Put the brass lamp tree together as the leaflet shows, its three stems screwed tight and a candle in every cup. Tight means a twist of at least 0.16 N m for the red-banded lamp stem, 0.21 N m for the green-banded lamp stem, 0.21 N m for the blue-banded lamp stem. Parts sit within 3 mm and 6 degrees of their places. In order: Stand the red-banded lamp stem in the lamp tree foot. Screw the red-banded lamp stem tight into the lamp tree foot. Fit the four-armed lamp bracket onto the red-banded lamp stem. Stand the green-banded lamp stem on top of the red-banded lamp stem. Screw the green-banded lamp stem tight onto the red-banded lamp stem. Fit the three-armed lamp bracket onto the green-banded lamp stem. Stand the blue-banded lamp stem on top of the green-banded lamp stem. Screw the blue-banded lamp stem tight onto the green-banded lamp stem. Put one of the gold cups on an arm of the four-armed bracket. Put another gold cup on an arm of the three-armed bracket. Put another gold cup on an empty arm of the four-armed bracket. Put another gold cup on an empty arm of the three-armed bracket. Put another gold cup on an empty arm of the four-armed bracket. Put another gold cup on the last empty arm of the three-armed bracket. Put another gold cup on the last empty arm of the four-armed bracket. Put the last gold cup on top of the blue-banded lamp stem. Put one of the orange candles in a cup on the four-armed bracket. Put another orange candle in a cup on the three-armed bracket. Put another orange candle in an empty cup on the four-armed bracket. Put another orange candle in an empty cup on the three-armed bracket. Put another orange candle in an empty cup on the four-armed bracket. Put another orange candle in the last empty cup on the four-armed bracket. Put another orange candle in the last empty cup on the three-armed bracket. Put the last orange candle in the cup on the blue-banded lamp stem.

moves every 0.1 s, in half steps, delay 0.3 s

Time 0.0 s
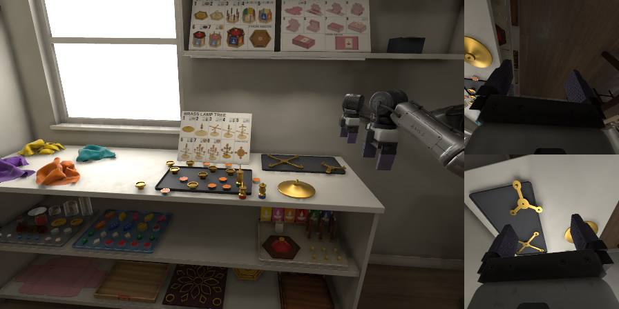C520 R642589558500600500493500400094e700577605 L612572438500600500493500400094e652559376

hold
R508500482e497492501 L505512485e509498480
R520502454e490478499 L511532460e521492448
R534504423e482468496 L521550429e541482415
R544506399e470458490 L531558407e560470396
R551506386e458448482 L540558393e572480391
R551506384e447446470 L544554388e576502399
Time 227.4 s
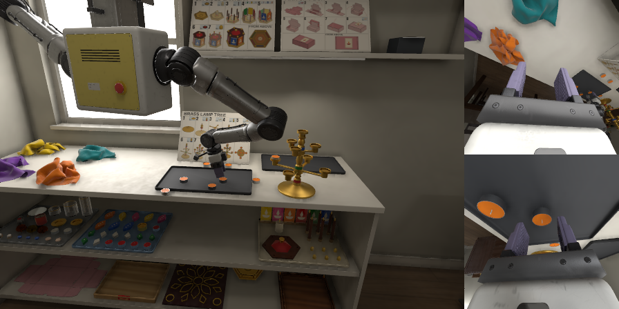C520 R489628537526596498507500600052e539555494 L315547602500600500595500532052e275452549

R500528500
R502520501502500501500
R500514500
hold
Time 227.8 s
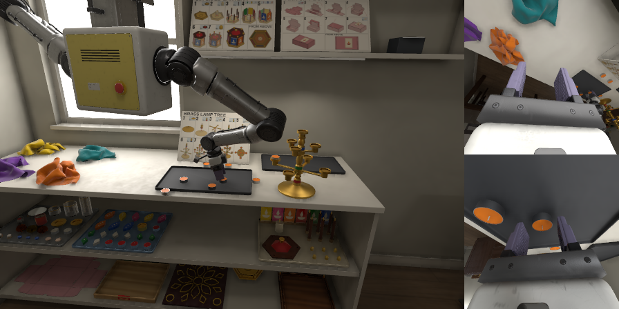C520 R489634537526596498507500600052e538557495 L315547602500600500595500532052e275452549

R500502500
hold
hold
R500500500500500500481
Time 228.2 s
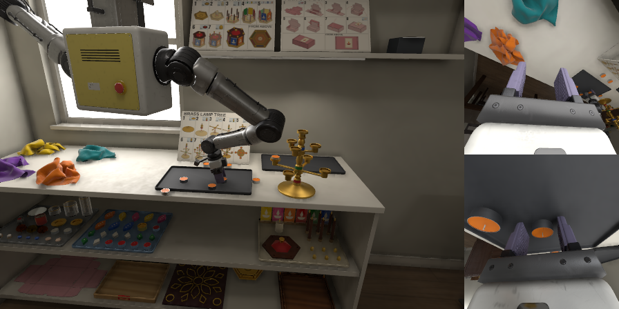C520 R489636537526597499507500600052e537557494 L315547602500600500595500532052e275452549

hold
hold
hold
hold
hold
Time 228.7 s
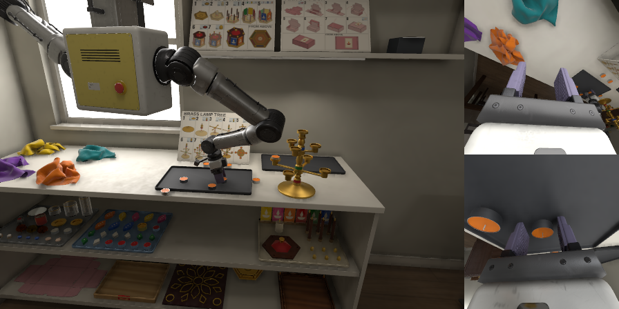C520 R489636537526597499507500600052e537557494 L315547602500600500595500532052e275452549

hold
hold
R506488502
R516466503500502500500
R538444506500504500500
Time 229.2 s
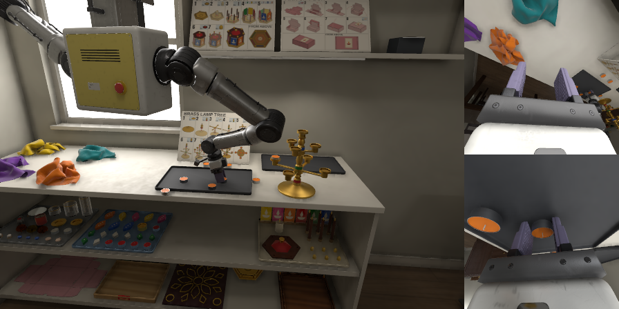C520 R489636537526597499507500600037e537557494 L315547602500600500595500532052e275452549

R564426511500506500500
R580414512500508500500
R585412509500510500500
R587414506498510499500
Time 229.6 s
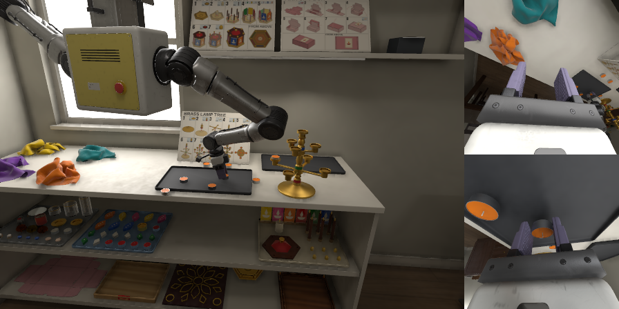C520 R497625538526597498509500600037e543549491 L315547602500600500595500532052e275452549

R588416502498512499500
R589416498500512500500
R591418492500512500500
R592420489500512500500
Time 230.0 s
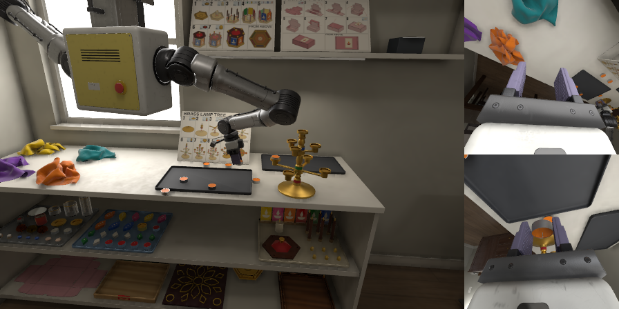C520 R513609540525597496516500599037e550531482 L315547602500600500595500532052e275452549

R593422487500512500500
R594422489501510498500
R595424494501510498500
R598438497500508500500
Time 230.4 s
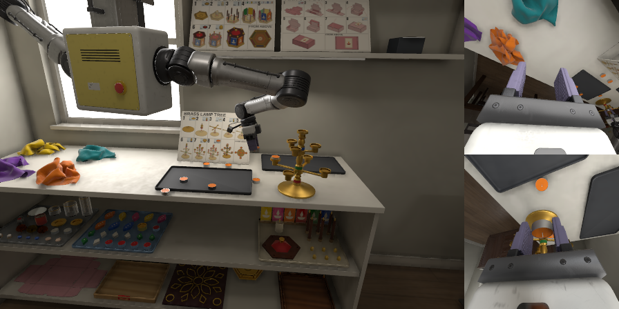C520 R532591538525597494525500597037e552515470 L315547602500600500595500532052e275452549

R604464497500508500500
R598492497
R580514493
R551520494
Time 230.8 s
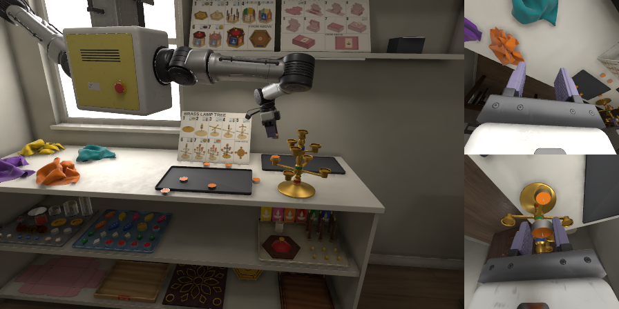C520 R556576536524597492532500595037e551506463 L315547602500600500595500532052e275452549

R522512497
hold
hold
R498502499
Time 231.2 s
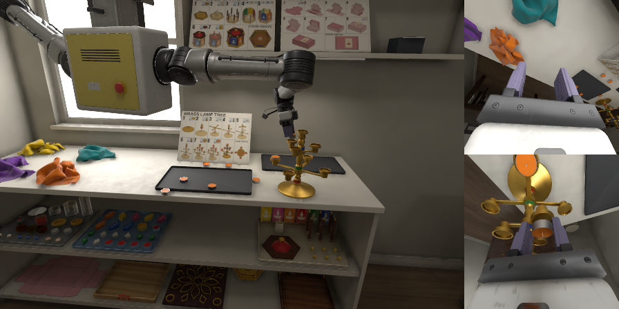C520 R568579535524597492532499595037e551506462 L315547602500600500595500532052e275452549

hold
hold
R498502499
hold
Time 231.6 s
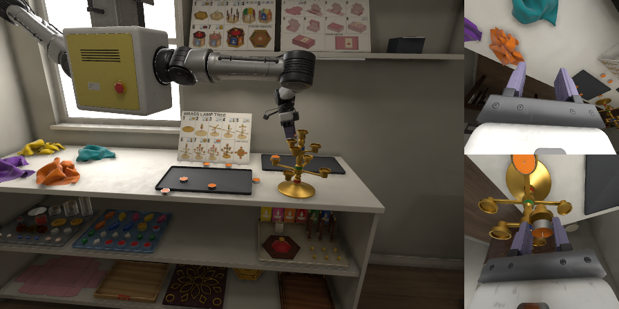C520 R568579535525597492532499595037e551506462 L315547602500600500595500532052e275452549

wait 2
R499504502
R499508502
R500512500
R501512498
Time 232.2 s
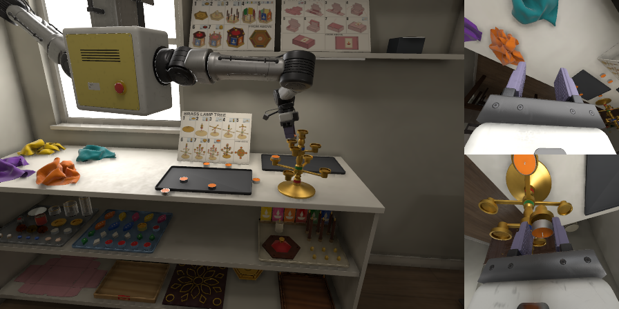C520 R567579535525597492532499595037e551506463 L315547602500600500595500532052e275452549

R500512500
R500510500
R500506500
hold
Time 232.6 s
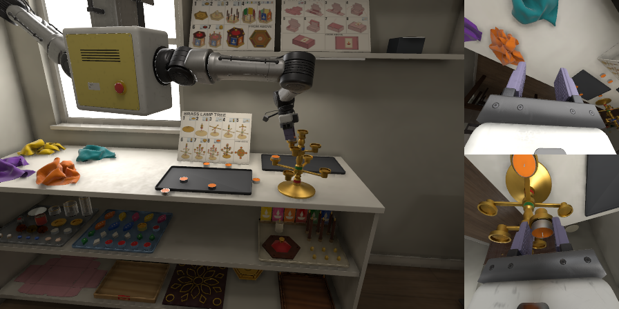C520 R567582535525597492532499595037e551507463 L315547602500600500595500532052e275452549

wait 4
R502498501
hold
hold
hold
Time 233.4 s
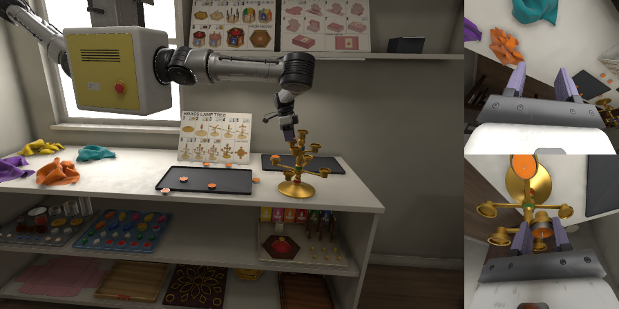C520 R567583535525597492532499595037e551507463 L315547602500600500595500532052e275452549

R500500500500500500515
hold
hold
hold
hold
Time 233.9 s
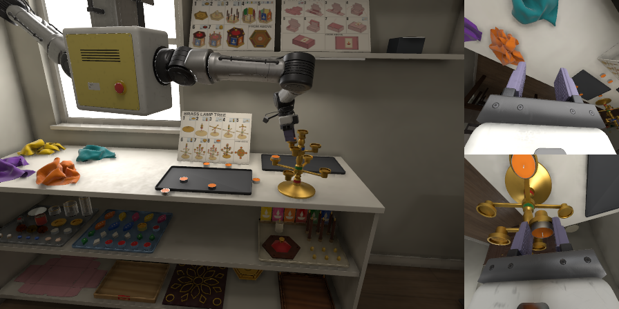C520 R567583535525597492532499595042e551507463 L315547602500600500595500532052e275452549

hold
R493494502
R480482508
R461484515
R438500522
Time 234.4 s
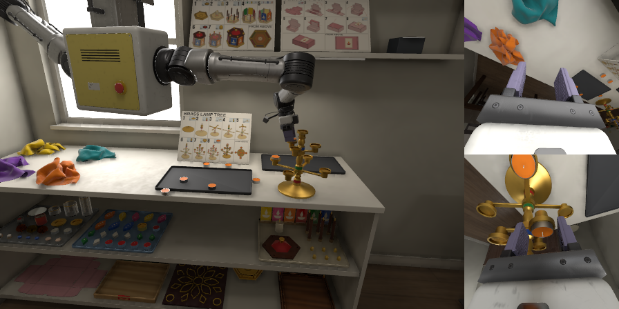C520 R566582536525597492532499595052e551507463 L315547602500600500595500532052e275452549

R419524522
R410548518
R414570511
R422586508499494502500e503546543
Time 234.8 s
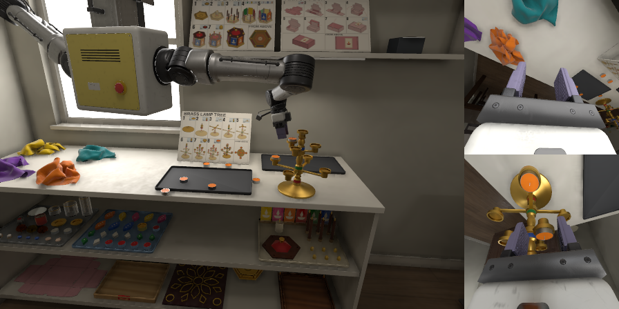C520 R555582539525597492532499595052e551510466 L315547602500600500595500532052e275452549

R433594505499488502500e499550542
R444598504500480500500e496554539
R456608498499476502500
R475612494501474503500
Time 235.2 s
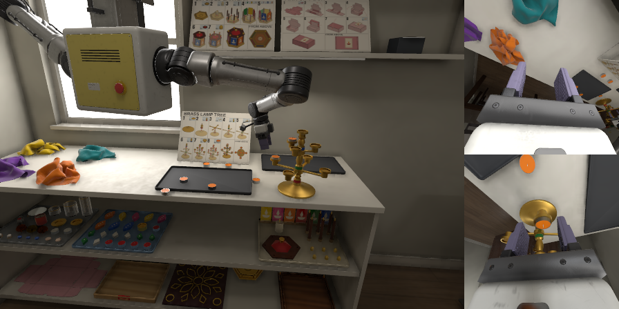C520 R538599542525597493528500596052e552520475 L315547602500600500595500532052e275453549

R493600489501478503500
R505578485499484502500
R510548489500490500500
R506522494
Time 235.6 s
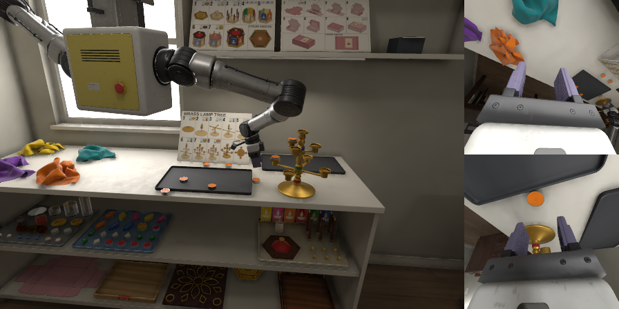C520 R532622540524597497511500599052e550532480 L315547602500600500595500532052e275452549

hold
hold
hold
R502510501
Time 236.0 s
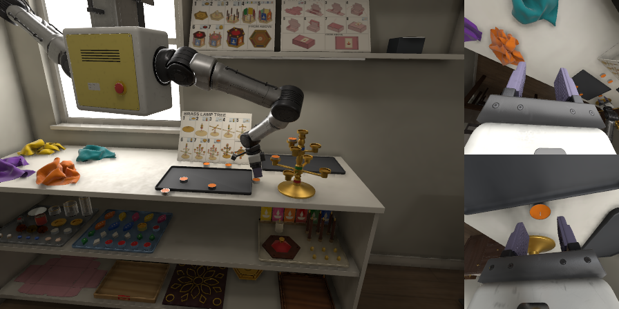C520 R533629539524597498507500600052e549534481 L315547602500600500595500532052e275452549

R502522501
R500528500
R500528500
R500522500
R500514500
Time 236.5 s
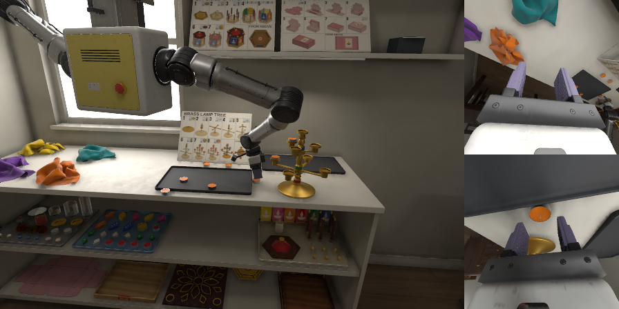C520 R534632539524597498507500600052e548536482 L315547602500600500595500532052e275453549

R500506500
hold
hold
R500500500500500500481
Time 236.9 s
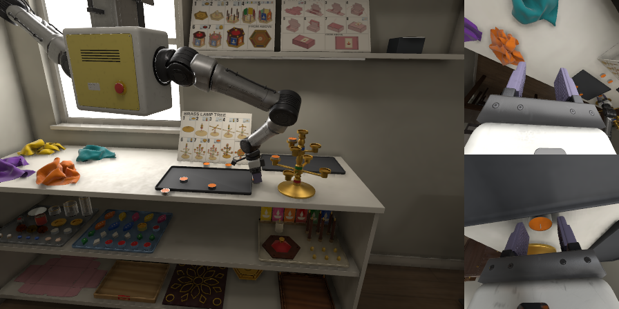C520 R534636539524597498507500600052e548538482 L315547602500600500595500532052e275453549

hold
hold
hold
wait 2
R500498500
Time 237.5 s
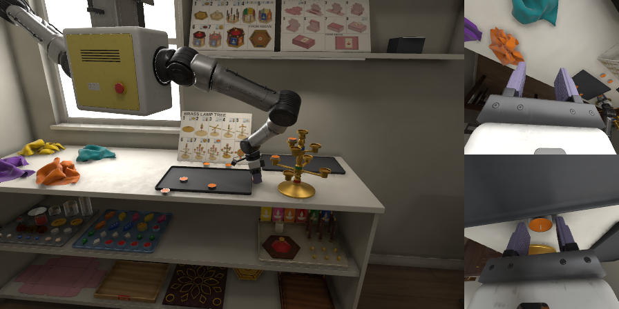C520 R534636539524597498507500600037e548538482 L315547602500600500595500532052e275453549

R499484502500498500500
R499466502500494500500
R497446508500482500500
R494430513500468500500
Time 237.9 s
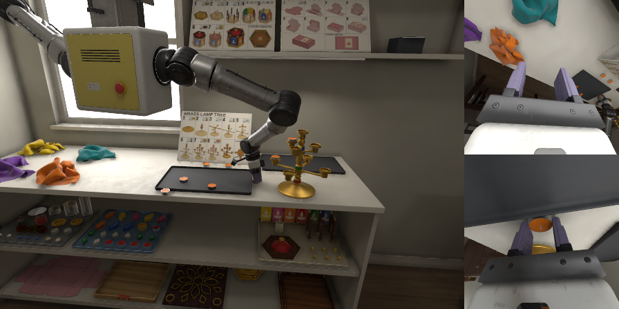C520 R533635539524597498506500600037e548538482 L315547602500600500595500532052e275453549

R491406520500452500500
R492390525499440502500
R497388527499432502500
R502392526500428500500
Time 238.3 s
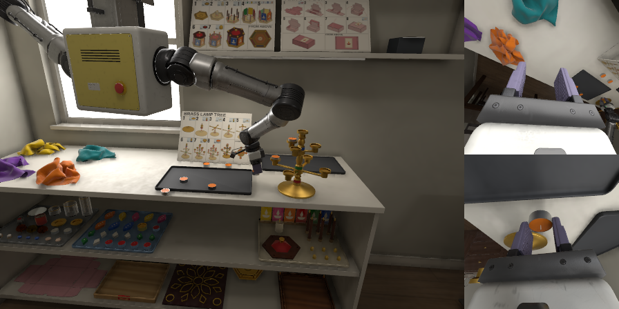C520 R532619542524597504484500599037e550529478 L315547602500600500595500532052e275453549

R506398527500428500500
R512404527500428500500
R525412527500430500500
R538420525500428500500
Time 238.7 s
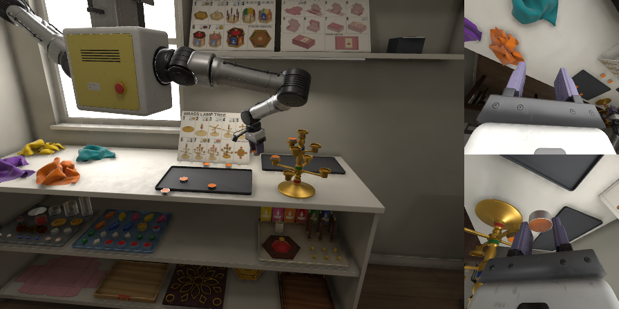C520 R532596547519597515437500578037e552517472 L315547602500600500595500532052e275453549

R554432522500428500500
R567446520500428500500
R578464518500428500500
R585478516502428501500
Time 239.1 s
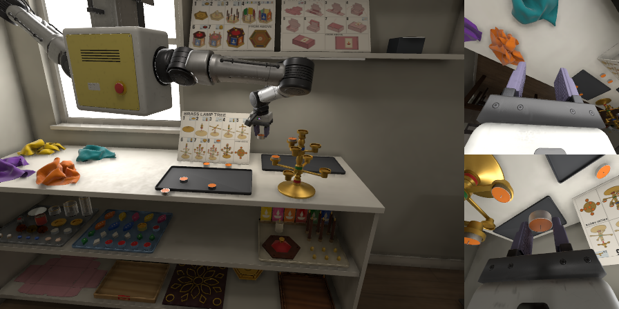C520 R542578553507597523404500530037e551509466 L315547602500600500595500532052e275453549

R589490513503428499500
R590498509501428498500
R594508504501428498500
R593518499501428498500
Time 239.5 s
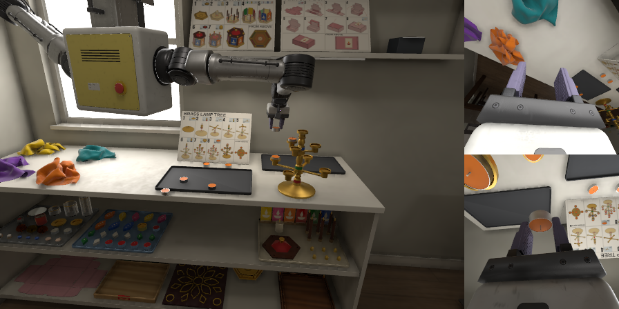C520 R557573556495597524401499484037e551508466 L315547602500600500595500532052e275453549

R587538487501428498500e506526544
R578562475499428497500e504528546
R565584463499430497500e502534545
R550596458499434497500
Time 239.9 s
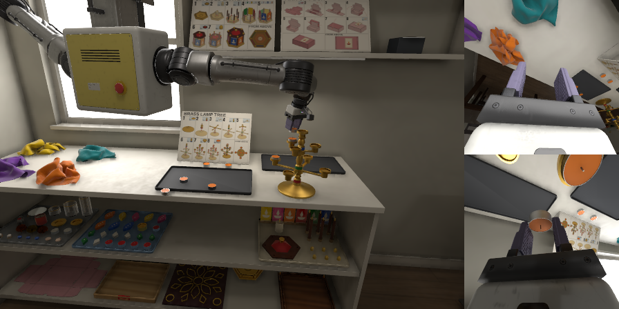C520 R577577555484597519423500437037e553513473 L315547602500600500595500532052e275452549

R536588461501448498500
R525570470501462498500
R515540482498480499500
hold
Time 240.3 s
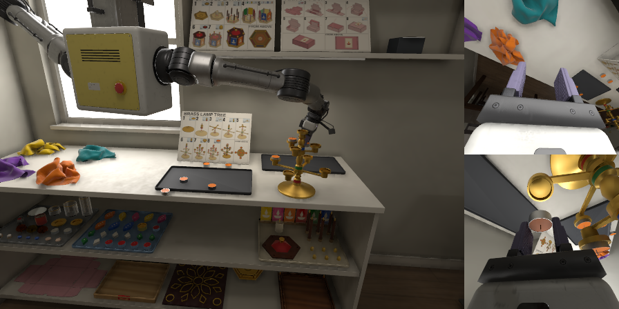C520 R589597547477597510462501408037e552521482 L315547602500600500595500532052e275452549

hold
hold
R498506499
R497512501
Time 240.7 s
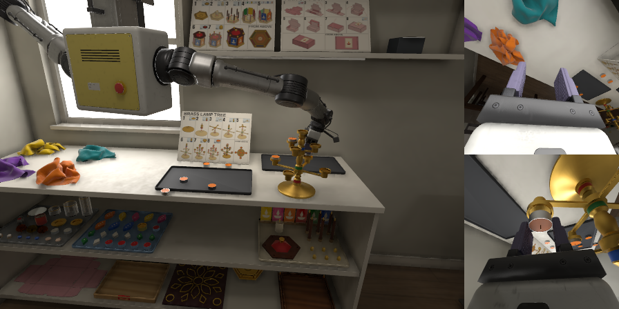C520 R590600545476597508467500406037e552523484 L315547602500600500595500532052e275452549

R499514502
R499512502
R500512500
R500512500
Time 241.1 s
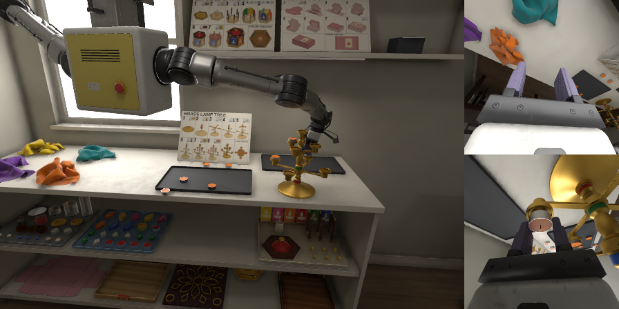C520 R590602545476597508467500406037e552524485 L315547602500600500595500532052e275452549

R500508500
hold
hold
R500500500500500500515
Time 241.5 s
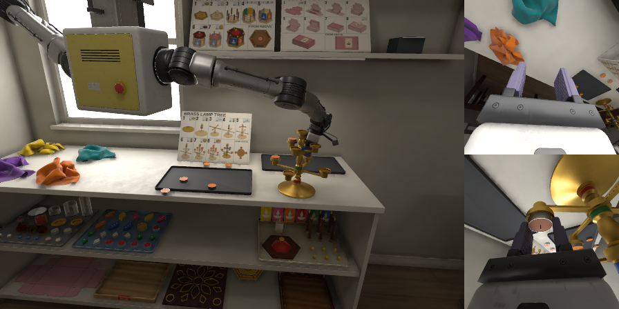C520 R590604545476597508467500406037e552526486 L315547602500600500595500532052e275452549

hold
hold
hold
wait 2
R496490505500498500500
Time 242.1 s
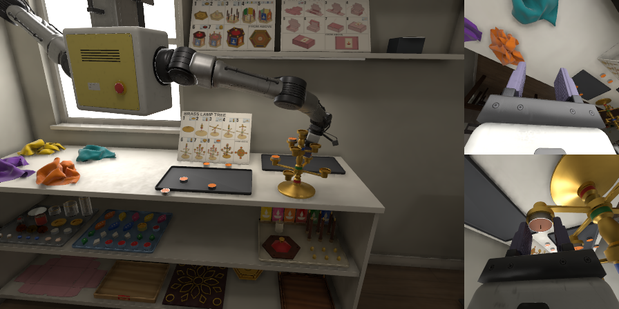C520 R590604545476597508467500406052e552526486 L315547602500600500595500532052e275452549

R487472515500494500500
R470460532500488500500
R447458552500480500500
R421462560500470500500
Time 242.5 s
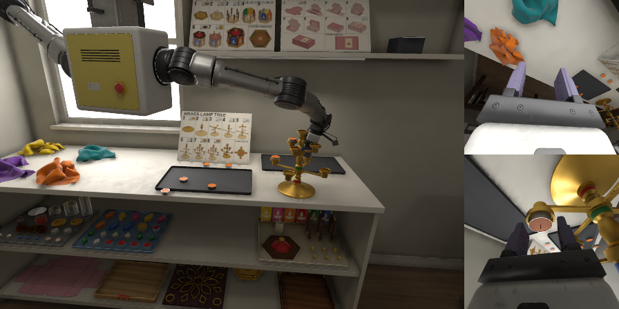C520 R589602547476597508469500405052e552524485 L315547602500600500595500532052e275452549

R401468556500464500500
R388480532500460500500e502486494
R379498502499456502500e502484482
R375512475499452502500
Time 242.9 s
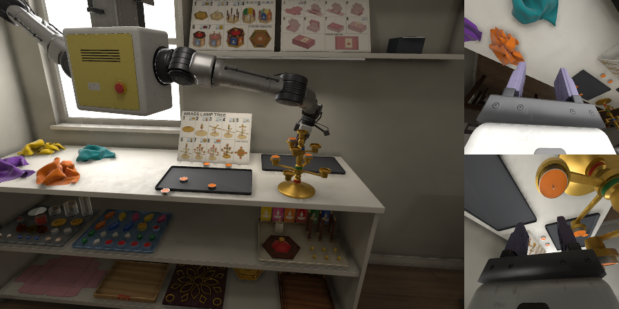C520 R576594557476597504485500401052e552522486 L315547602500600500595500532052e275452549

R375522465499450502500
R376528461499450502500
R379532460499448502500
R382536456499448502500
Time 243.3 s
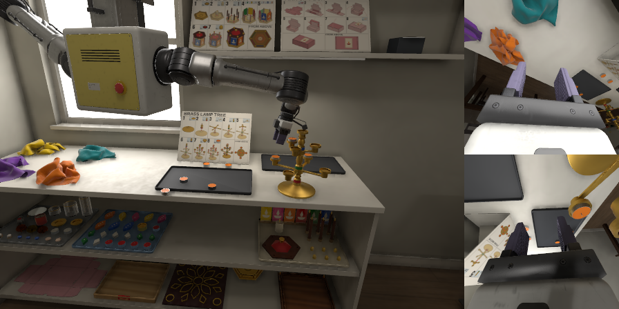C520 R547595555477597494523500403052e553520482 L315547602500600500595500532052e275452549

R384542455499448502500
R388548450499450502500
R391552447499450502500
R396554444499452502500
